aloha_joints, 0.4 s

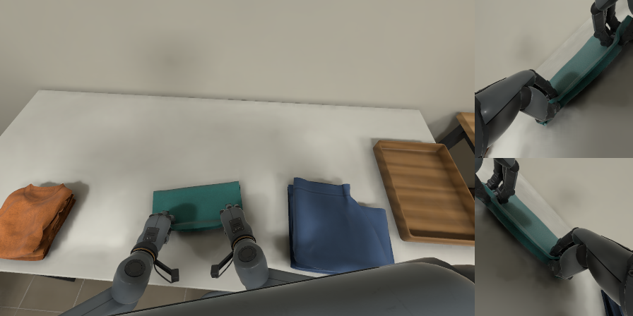R joints -4 29 -69 95 -58 -53 92, 368 -25 819, 33 -1 -94, 93 17 33, 2, tips 17 44 121, 25 62 124, 6 62 124, -13 57 121. L joints -7 54 -61 102 -61 -37 107, 376 167 820, 33 -2 -95, -92 24 -32, 2, tips 18 -42 121, 25 -61 124, 6 -61 124, -13 -56 121. Torso joints 808. Base. Head -9 56. Camera 119 -11 1550, 55 -9 -83, -16 -99 0
[-0.127, 0.940, -1.068, 1.772, -1.073, -0.645, 1.866, 0.02, 0.018, -0.042, 0.121, 0.025, -0.061, 0.124, 0.006, -0.061, 0.124, -0.013, -0.056, 0.121, -0.076, 0.514, -1.197, 1.651, -1.009, -0.928, 1.610, 0.02, 0.017, 0.044, 0.121, 0.025, 0.062, 0.124, 0.006, 0.062, 0.124, -0.013, 0.057, 0.121, 0.808, 0.000, 0.000, 0.000, -0.157, 0.979]

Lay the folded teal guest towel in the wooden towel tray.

[-0.133, 0.958, -1.064, 1.810, -1.039, -0.656, 1.832, 0.01, 0.021, -0.066, 0.108, 0.023, -0.041, 0.116, 0.006, -0.051, 0.120, -0.014, -0.055, 0.121, -0.084, 0.524, -1.193, 1.688, -0.989, -0.941, 1.576, 0.00, 0.021, 0.067, 0.109, 0.023, 0.042, 0.116, 0.006, 0.051, 0.120, -0.014, 0.057, 0.121, 0.807, 0.000, 0.000, 0.000, -0.156, 0.977]
